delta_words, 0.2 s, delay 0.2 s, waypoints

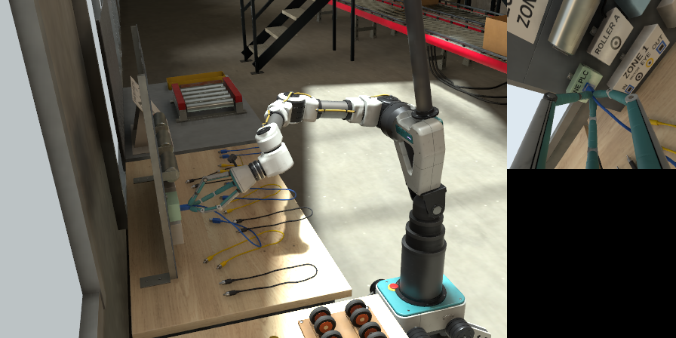R -236 776 1414, -91 35 -21, 34 94 8, 3, tips 0 -4 197, 7 7 199, -7 8 199. Base. Camera 986, -3 43 90, 100 7 0

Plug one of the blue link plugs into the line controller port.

R right 15 up 5 tipaway 0 open 26t500483502i511503500m489502500 B500500500
